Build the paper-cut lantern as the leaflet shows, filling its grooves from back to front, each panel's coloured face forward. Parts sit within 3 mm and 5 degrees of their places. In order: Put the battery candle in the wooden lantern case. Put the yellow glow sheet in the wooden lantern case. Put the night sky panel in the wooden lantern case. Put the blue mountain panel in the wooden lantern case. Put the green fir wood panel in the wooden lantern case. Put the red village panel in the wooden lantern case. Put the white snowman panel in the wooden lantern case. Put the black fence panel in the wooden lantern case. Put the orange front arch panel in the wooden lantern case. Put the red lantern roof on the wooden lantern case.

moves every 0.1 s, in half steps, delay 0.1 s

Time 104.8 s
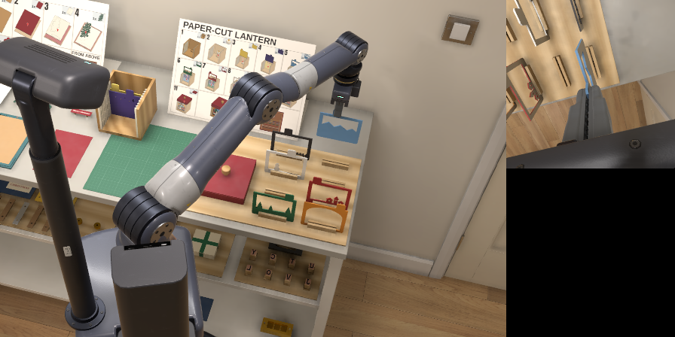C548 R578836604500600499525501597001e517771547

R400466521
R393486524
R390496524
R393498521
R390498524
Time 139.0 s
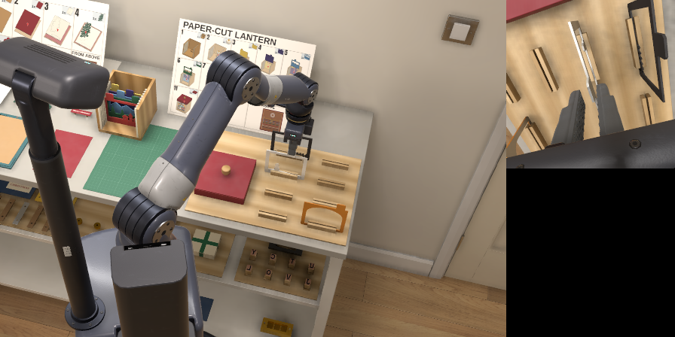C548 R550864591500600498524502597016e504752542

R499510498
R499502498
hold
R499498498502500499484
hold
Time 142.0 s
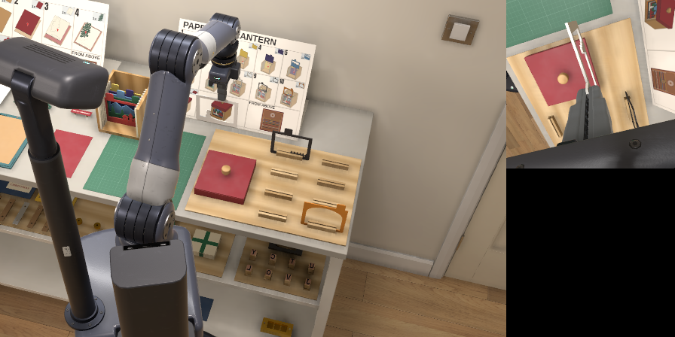C548 R497831610501600498524502597001e473735538

R397496533
R394498533498500501500
R396500531
R397498533
R397498533500502500500
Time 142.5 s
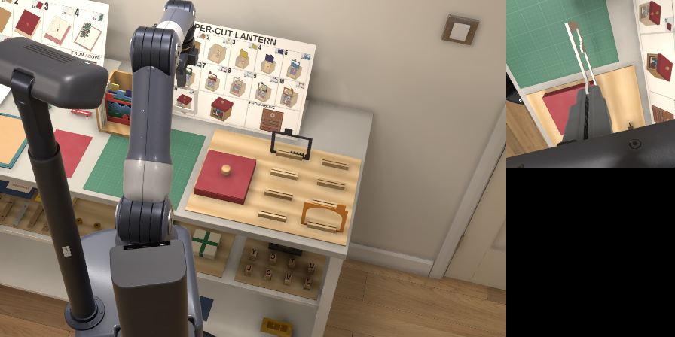C548 R469830621501600497524503597001e461737544

R397498533
R397500533
R400502533
R405504530500500503500
R421506525
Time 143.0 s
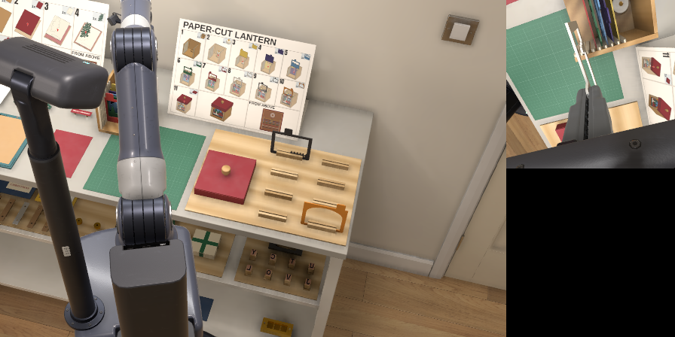C548 R440830631502600497525503597001e449745552

R448508517
R473504508500500500500
hold
hold
hold
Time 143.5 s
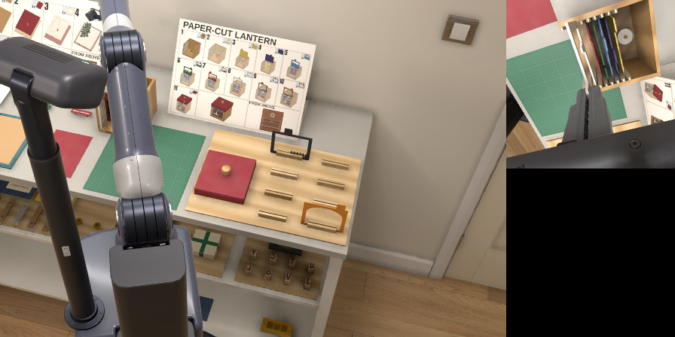C548 R427831636502600496525503597001e443751557

hold
hold
hold
R504498499
hold
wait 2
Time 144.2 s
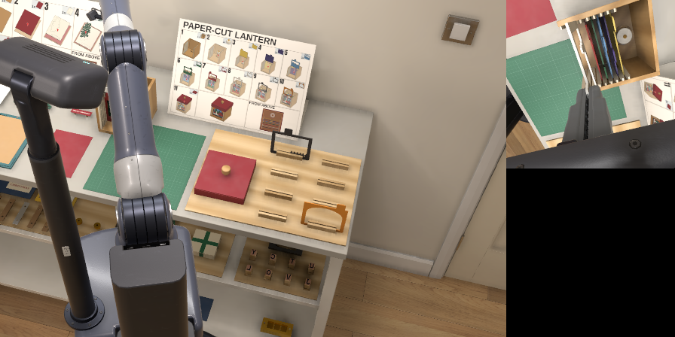C548 R428831636501600496525503597001e443751557

R503510498
R505522496503502500500
R503524498
R502522496
R500532497
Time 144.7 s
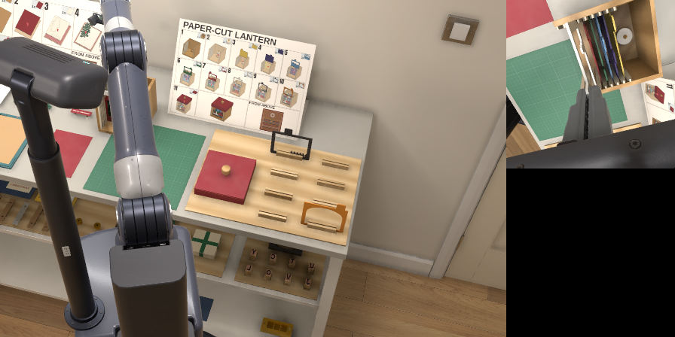C548 R428836636501600498526502596001e443751557

R500546497
R500558497
R500566497
R502572496
R502568496
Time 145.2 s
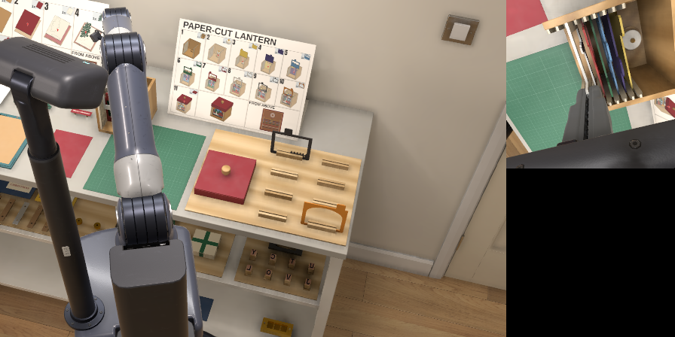C548 R428851635501600497526502597001e442755561

R500556497
R500540497
R502528499
R502518499
R502508499
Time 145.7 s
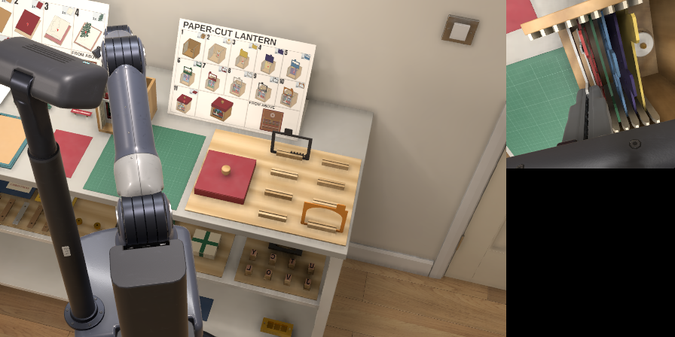C548 R428864635501600497526502597001e442761565

hold
hold
R502502499500500500515
hold
hold
hold
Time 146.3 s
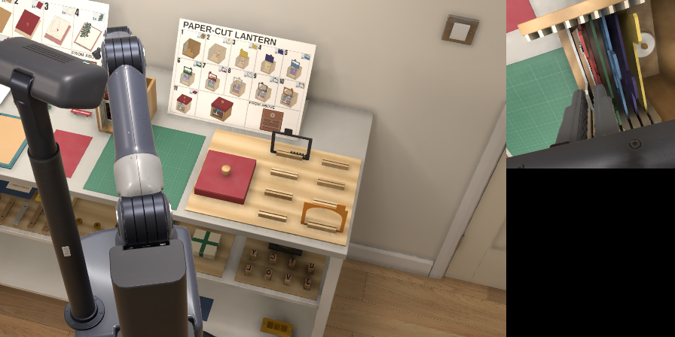C548 R428865635501600497526503597015e441762565

R502484499
R502458499
R518440497
R545436493
R576452487
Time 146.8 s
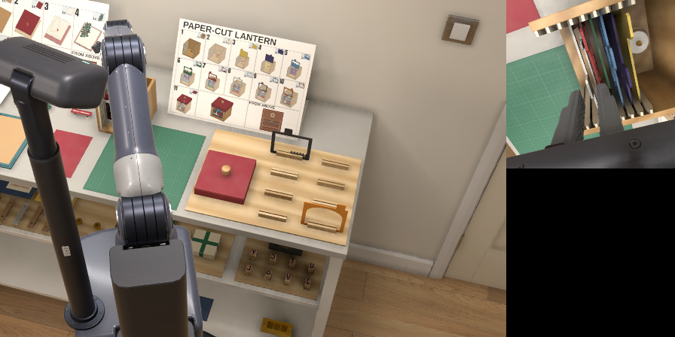C548 R429857635501600497526502597016e443758563

R595478483
R608496480
R611502481502498499500
R610502479
R610502479
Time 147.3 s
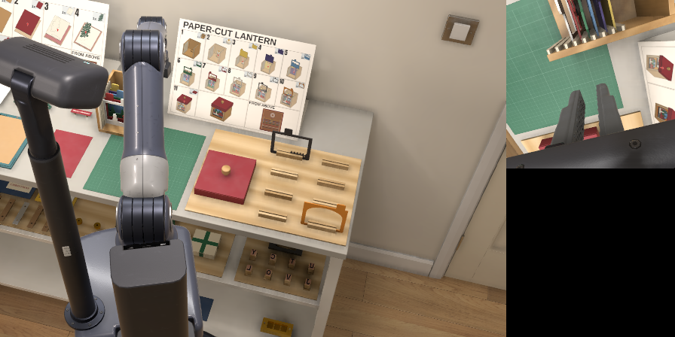C548 R454852630501600498525502597016e455750558

R611500481500500500500
R610502479
R611502481
R611500481
R608500480502498499500
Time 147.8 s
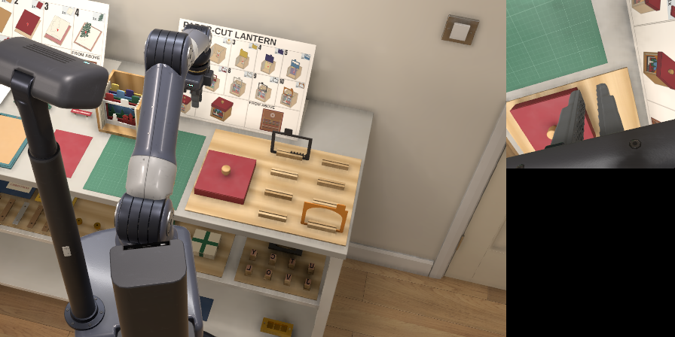C548 R484852624501600498525502597016e470748555

R608502480
R608502480
R609502482
R609502482
R608502480500498500500
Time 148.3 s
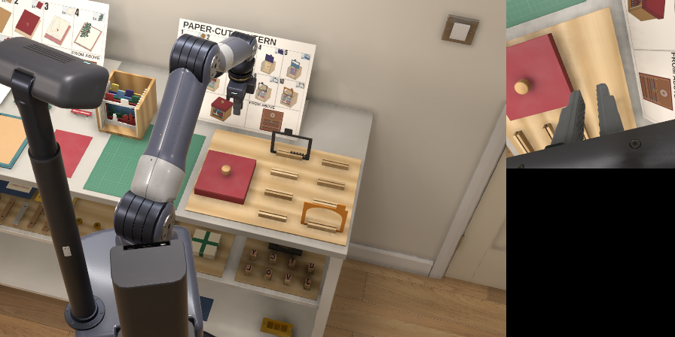C548 R514853619500600498524502597016e484750553

R605506480
R608510480
R595512483
R573510487
R544506492
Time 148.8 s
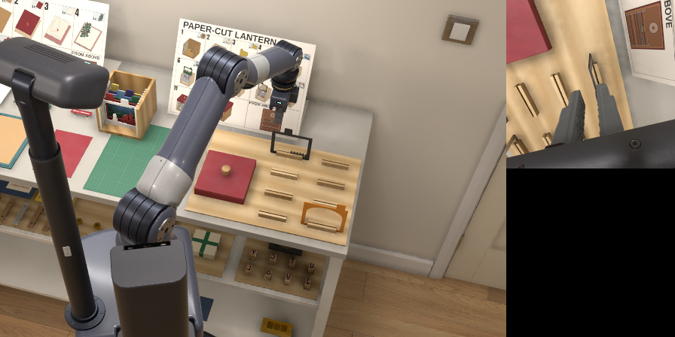C548 R543855613500600498523502597016e499758552

hold
hold
R499498498502500499500
hold
hold
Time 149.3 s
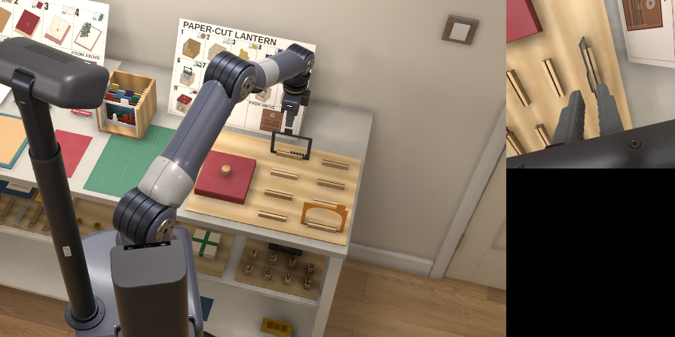C548 R548857612500600498523502597016e502760551

R499518498
R499534498502500499500
R499536498
R499530498
R499524498
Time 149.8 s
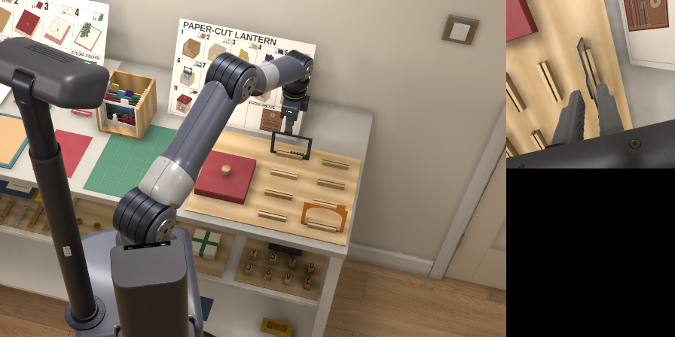C548 R549862612501600499523501597016e503762553

R500518497
R500510497
hold
hold
R499498498500500500484
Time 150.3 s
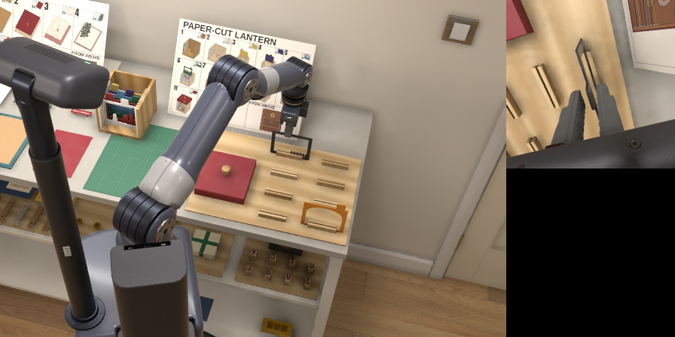C548 R549867612501600499523501597016e504764554

hold
hold
hold
hold
hold
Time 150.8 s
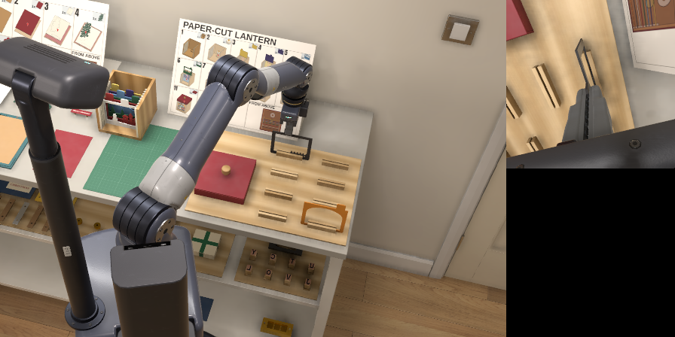C548 R549867612501600499523501597001e504764554

hold
hold
R496498498
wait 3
R494474499
R487446500
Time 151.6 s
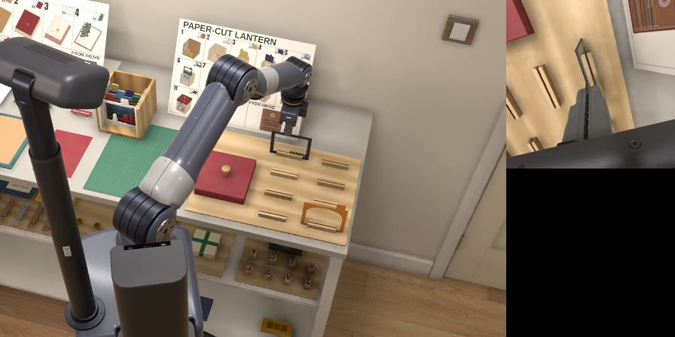C548 R548866612501600499523501597001e504764554

R462432503
R433430508
R416432511
R412432509
R409438509
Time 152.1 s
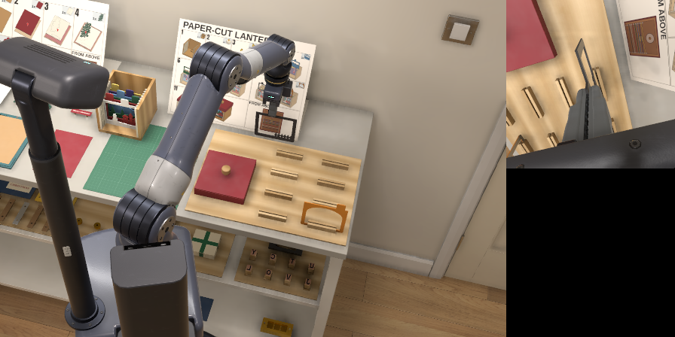C548 R533848614501600499523501597001e494753550

R406444511
R402450514
R401456512
R397462513498500501500
R397470513
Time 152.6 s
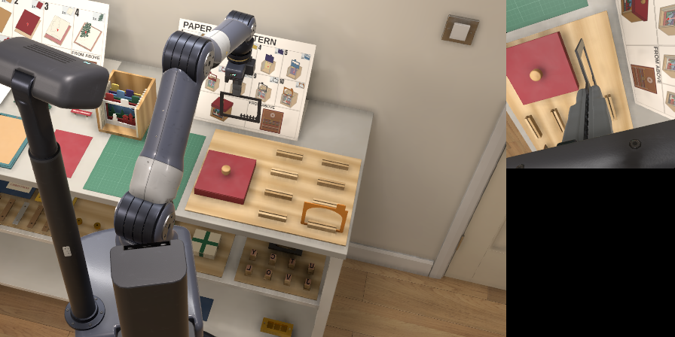C548 R507834619502600499524501597001e480742546

R395478514498502501500
R394484516
R392490514
R392494514498500501500
R392498514
